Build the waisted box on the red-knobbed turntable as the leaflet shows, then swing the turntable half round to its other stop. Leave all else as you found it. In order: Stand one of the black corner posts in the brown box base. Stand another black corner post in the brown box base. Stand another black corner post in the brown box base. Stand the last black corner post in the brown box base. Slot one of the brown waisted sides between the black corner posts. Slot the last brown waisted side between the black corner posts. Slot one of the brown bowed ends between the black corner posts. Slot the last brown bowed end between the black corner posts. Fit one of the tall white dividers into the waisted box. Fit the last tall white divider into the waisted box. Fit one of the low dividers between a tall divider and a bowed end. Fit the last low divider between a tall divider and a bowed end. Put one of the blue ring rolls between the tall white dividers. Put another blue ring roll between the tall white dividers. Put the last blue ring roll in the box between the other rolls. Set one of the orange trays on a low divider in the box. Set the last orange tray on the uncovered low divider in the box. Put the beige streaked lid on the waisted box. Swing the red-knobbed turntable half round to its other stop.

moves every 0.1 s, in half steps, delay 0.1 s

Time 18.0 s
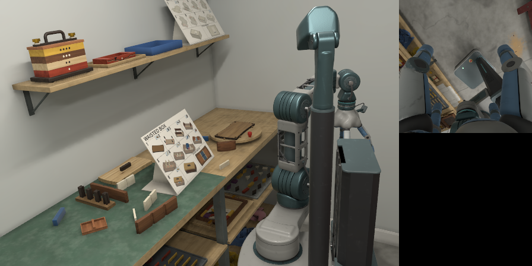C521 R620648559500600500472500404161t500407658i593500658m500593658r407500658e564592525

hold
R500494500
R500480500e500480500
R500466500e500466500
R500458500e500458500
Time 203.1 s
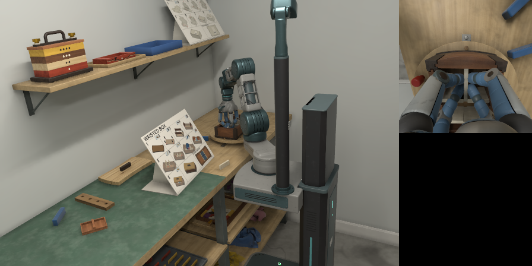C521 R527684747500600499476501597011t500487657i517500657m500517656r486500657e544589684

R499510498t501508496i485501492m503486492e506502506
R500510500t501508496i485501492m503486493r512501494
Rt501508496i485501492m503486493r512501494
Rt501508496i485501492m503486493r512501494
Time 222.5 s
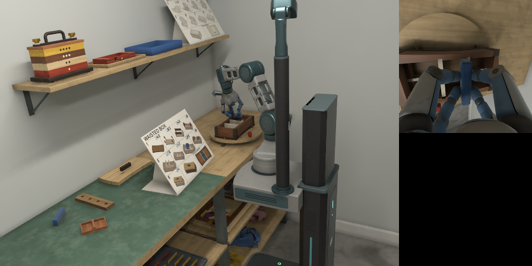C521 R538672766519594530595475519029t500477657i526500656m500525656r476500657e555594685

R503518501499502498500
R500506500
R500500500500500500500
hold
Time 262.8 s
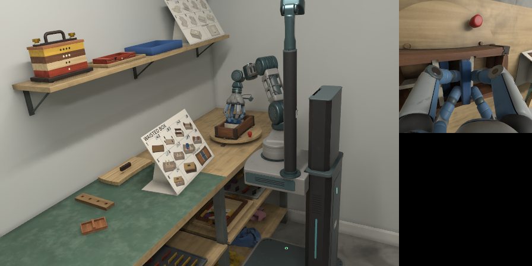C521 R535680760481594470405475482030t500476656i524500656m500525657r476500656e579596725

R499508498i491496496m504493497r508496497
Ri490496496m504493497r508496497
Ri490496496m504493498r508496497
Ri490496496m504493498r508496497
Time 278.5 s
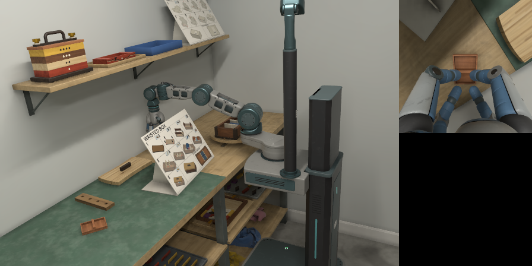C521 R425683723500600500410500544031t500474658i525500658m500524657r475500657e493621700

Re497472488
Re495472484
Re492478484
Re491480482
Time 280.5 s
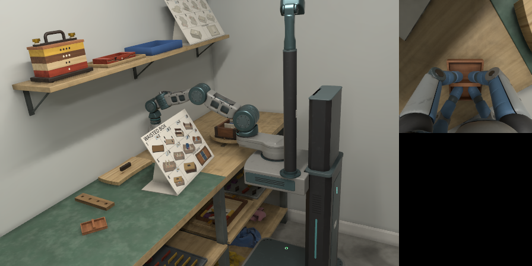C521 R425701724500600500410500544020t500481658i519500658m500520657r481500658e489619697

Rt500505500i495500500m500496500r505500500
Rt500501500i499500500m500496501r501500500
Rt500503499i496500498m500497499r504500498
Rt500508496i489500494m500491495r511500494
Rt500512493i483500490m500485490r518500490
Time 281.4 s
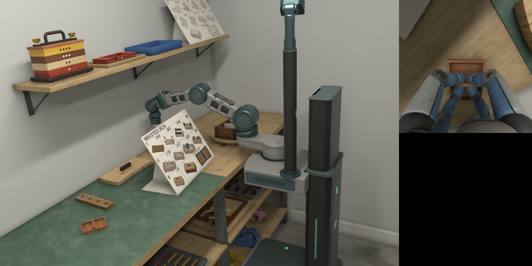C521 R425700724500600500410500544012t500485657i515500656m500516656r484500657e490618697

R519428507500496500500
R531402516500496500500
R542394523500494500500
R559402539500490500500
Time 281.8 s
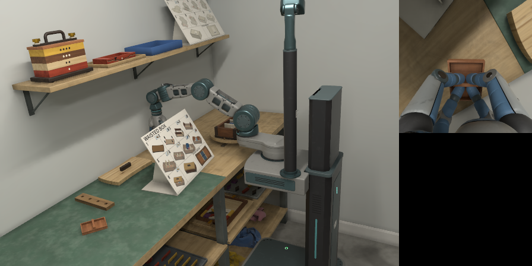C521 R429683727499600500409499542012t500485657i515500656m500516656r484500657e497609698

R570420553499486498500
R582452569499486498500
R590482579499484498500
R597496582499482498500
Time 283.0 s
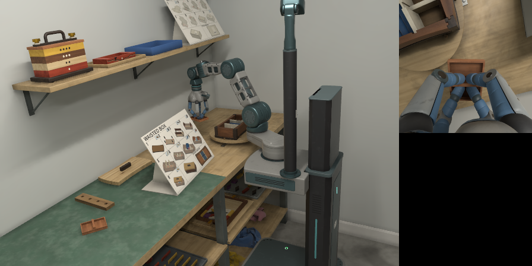C521 R493670767499600500400500505012t500485657i515500656m500516656r485500657e539592713

R621498534500482500500
R622498527501482497500
R621500522501482497500
R624502518500482500500
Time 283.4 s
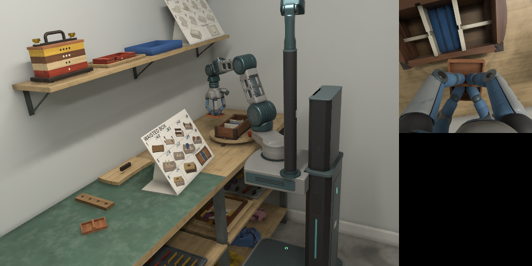C521 R519670773500600500400500491012t500485657i515500657m500516656r485500657e554588712

R624506518500482500500e573492497
R611512521499484498500
R592518524499486498500
R558526518
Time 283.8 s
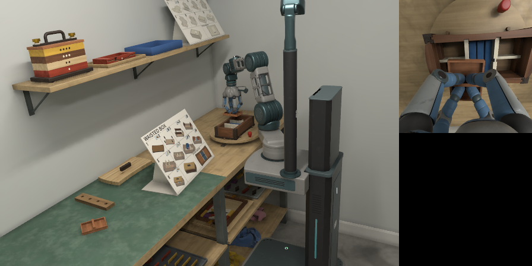C521 R541671777500600500402499481012t500485657i515500657m500516656r485500657e567587713

R531528512502496499500
R512518504
hold
R500500500500500500500
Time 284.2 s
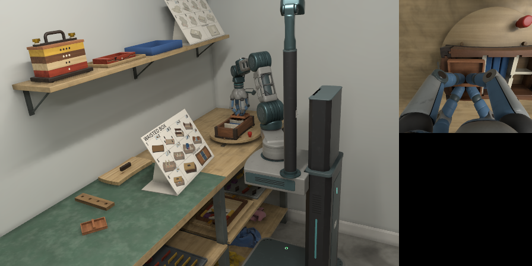C521 R547676779500600500403500477012t500485657i515500657m500516656r485500657e569588714

hold
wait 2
R497502499502498499500
R498506501
R500508500
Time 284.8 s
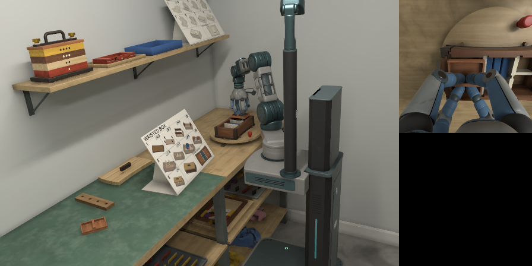C521 R547676779500600501403500476012t500485657i515500657m500516656r485500657e568588714

R500510500
R500510500i485500492m499483491r518500490
R499512498
R500512500
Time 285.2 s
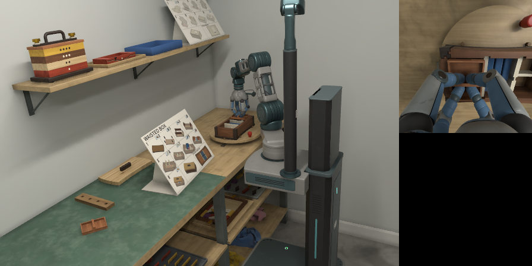C521 R547678779500600501403500476012t500485657i515500657m500516656r485500657e568588715

R500510500m499484491
R500510500m499483491
R500510500m499483491
R500512500m499483491
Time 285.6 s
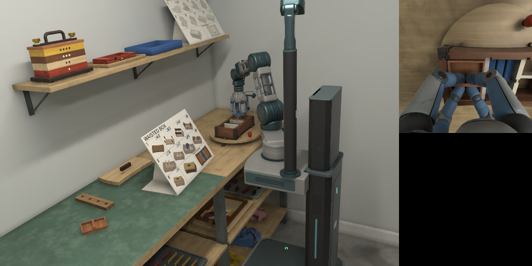C521 R547681779500600501403500476012t500485657i515500657m500516656r485500657e568588716

R500512500m499483491
R502510499m499483491
R502510499m499483491
R500510500m499483491
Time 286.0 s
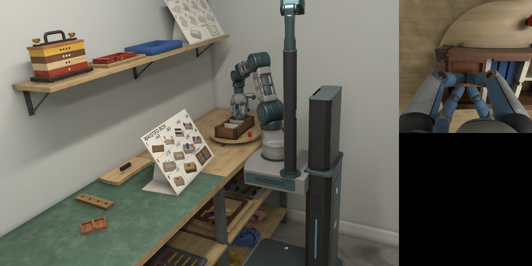C521 R547683779500600501403500477012t500485657i515500657m500516656r485500657e568589716

R498508501m499483490
Rm499483490
Rm499483490
Rm499483491
Rm498483491
R500500500m498483491
Rm498483490
Rm498483490
Rm498483490
Rt500509496i487500494m499486492r515500492
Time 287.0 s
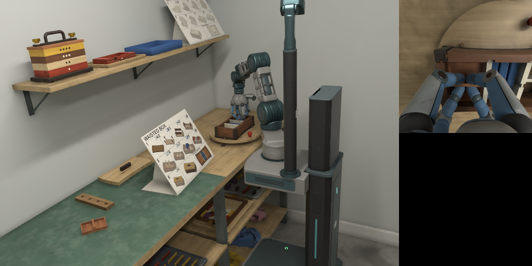C521 R547684779500600501403500476015t500484657i516500657m500517657r483500657e568589717

Rt500504498i495500497m499494497r507500497
Rt500499500i501500500m500501500r499500500
Rt500497500i503500500m500503500r497500500
Rt500496500i504500500m500504500r495500500
Rt500494500i507500500m500506500r494500500
Rt500493500i507500500m500506500r494500500
Rt500494500i507500500m500503500
Ri505500501m500501501r498500501
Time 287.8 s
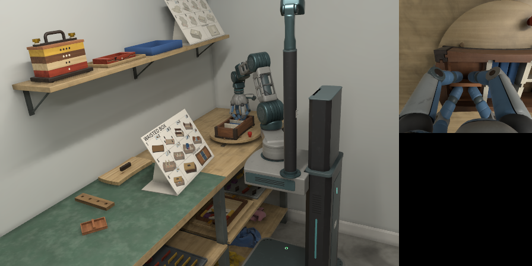C521 R547684779500600501403500476028t500477657i522500657m500523657r477500657e568589717

R500480500i504500501m500501501
R499456498t500504499i494500498m500494498r506500498
R489440481500510500500t500500501i499500500m500501500r499500500
R473436460500522500500
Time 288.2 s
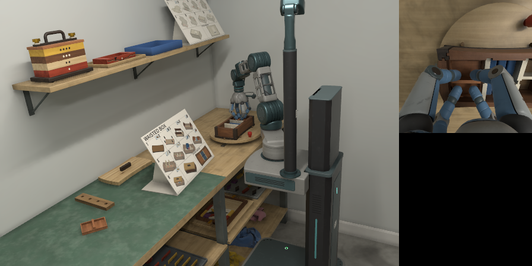C521 R547678779500600501403500477026t500477657i523500656m500522656r479500657e568587713

R459448436498536501500
R448466419498546501500
R449484416497546499500
R453496423497542499500
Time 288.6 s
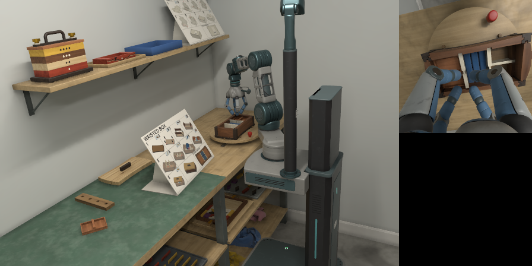C521 R537668765500600501400500505031t500475658i524500657m500524657r476500657e567584700

R465500442498532501500
R476500461498522501500
R486500478497512499500
hold
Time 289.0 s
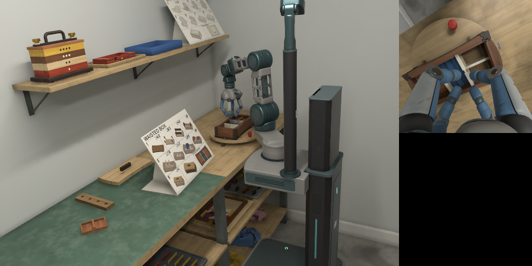C521 R531668754500600501403500526031t500475658i524500657m500524657r475500658e565583694

hold
hold
B499500499
B496500493
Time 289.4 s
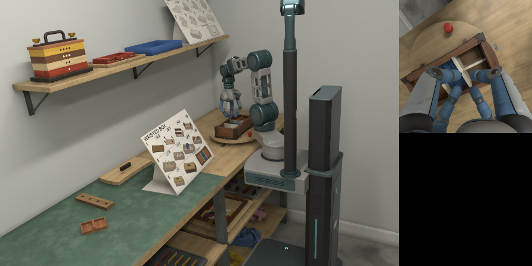C521 R530668753500600500404500527031t500475658i524500657m500524657r475500658e565583694

B492500484
B487500474
R503500501 B482501465
B478501456
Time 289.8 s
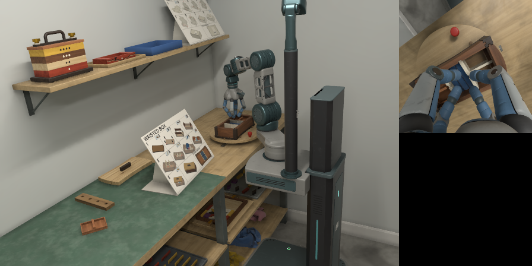C521 R540668754501600500405501532031t500475658i524500657m500525657r475500658e574583692

R503500501501502502500 B474501449
B470502444
B467502437
B464502432
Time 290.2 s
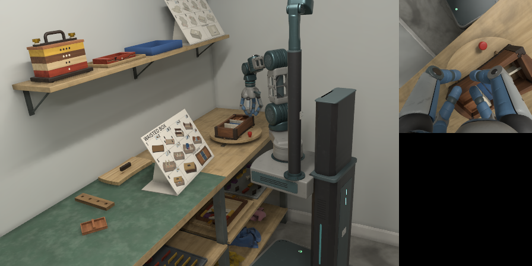C521 R570668753500600500412500548031t500475658i524500657m500525657r475500658e593583686

B462503428
R502498499 B460503423
B459503422
B458503422
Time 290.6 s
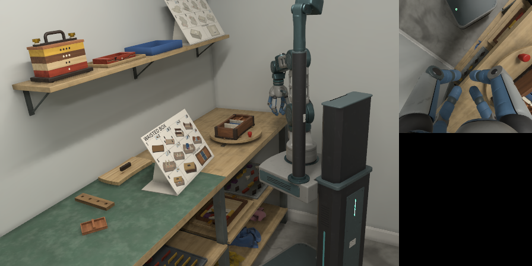C521 R610668744500600500425500566031t500475658i524500657m500525657r475500658e618583673

B458503421
B459503421
B460503423
B461503426
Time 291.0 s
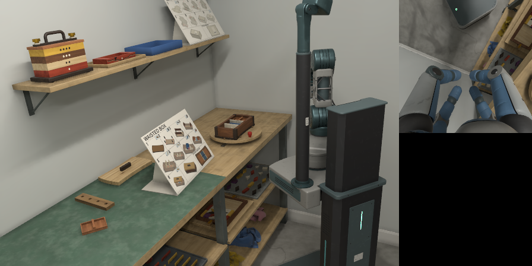C521 R649668724500600500444500583031t500475658i524500657m500525657r475500658e639583653

B463503431
B466503436
B469502443
B472502450
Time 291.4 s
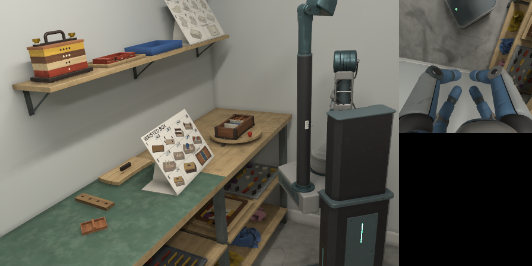C521 R680668697500600500464500593031t500475658i524500657m500525657r475500658e652583633

R498500501 B476502457
R498500501 B481501464
B486501473
R497502502 B490501480
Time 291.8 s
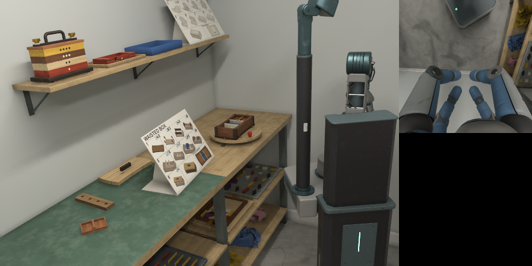C521 R692668682500600500474500597031t500475658i524500657m500525657r475500658e658583621

B495501488
R498500501 B496501500
R498500504 B489501512
B477500528
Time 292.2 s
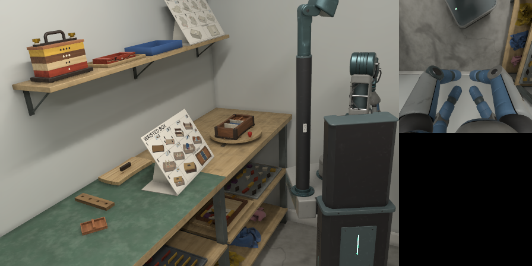C521 R693669678500600500476500597031t500475658i524500657m500525657r475500658e658583617

R500498496500498500500 B466499545
R497498499 B456498560
B449497568
B444496575
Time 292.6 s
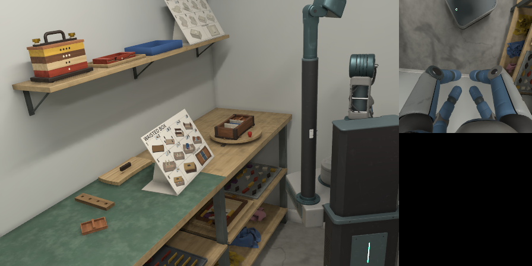C521 R679669670500600500463500593031t500475658i524500657m500525657r475500658e651583604

B441496577
R500500500 B441495576
B443495573
B448496565
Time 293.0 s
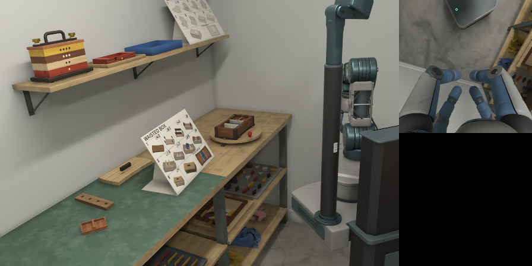C521 R657668654500600500443500582031t500475658i524500657m500525657r475500658e644583584

B456497553
B466497541
R501502502 B477498528
B489499511
